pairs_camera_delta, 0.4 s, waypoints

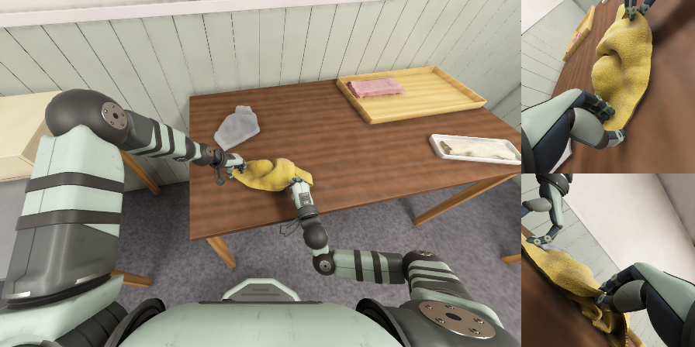R 108 34 681, -15 -34 93, -11 -93 -36, 0, tips 13 31 105, 19 44 106, 3 42 107, -11 38 103. L -91 0 741, 0 57 82, -77 53 -36, 28, tips 13 -19 105, 17 -59 105, 3 -60 105, -10 -60 102. Base. Head 0 55. Camera 623, 0 -57 -82

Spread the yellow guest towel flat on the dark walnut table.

R: position x=+0 y=+0 z=+0 thumb thumb_x=+4 thumb_y=+37 thumb_z=-21 index index_x=-3 index_y=-20 index_z=-11 middle middle_x=+2 middle_y=-14 middle_z=-8 ring ring_x=+0 ring_y=+0 ring_z=+0 | L: position x=+1 y=+1 z=+3 rotation rx=+0.0 ry=+0.0 rz=+0.0 grip=-8 thumb thumb_x=+0 thumb_y=-5 thumb_z=+0 index index_x=+1 index_y=+4 index_z=+0 middle middle_x=+0 middle_y=+4 middle_z=+0 ring ring_x=+0 ring_y=+5 ring_z=+0 | base forward=+0 left=+0 turn_left=+0.0
